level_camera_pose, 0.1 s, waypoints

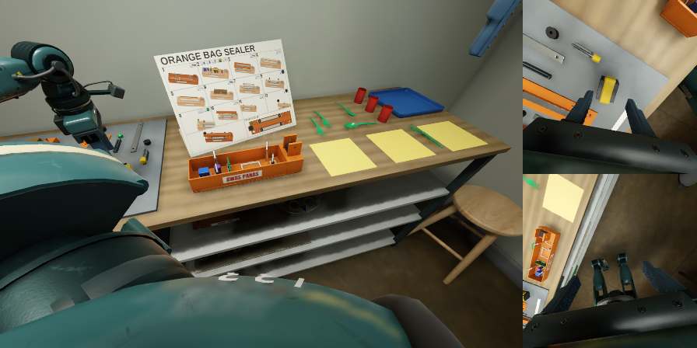R 270 49 198, 0 100 0, 82 0 -57, 110. L -388 324 389, 0 100 0, 53 0 -85, 58. Base. Head 34 46. Camera 433, 0 72 70, 100 0 0
R567512299500600500582500443110 L403581347500600500553500415058 B500500500 E500500

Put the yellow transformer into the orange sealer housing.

L401587347500600500550500413058 E498498
